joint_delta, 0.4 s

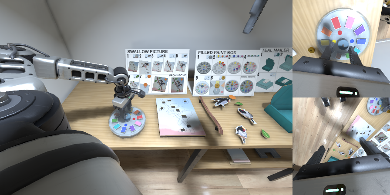R joints 147 -4 -121 60 -26 98 -129, 402 29 475, 0 0 -100, 0 100 0, 110. L joints 81 91 -102 120 -101 72 -39, 309 399 74, 0 0 -100, -94 -35 0, 48. Torso joints 429. Base. Head 44 41. Camera 100 58 511, 54 52 -66, 70 -72 0

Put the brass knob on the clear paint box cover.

L510469541343564528647500 B500500500 E499500
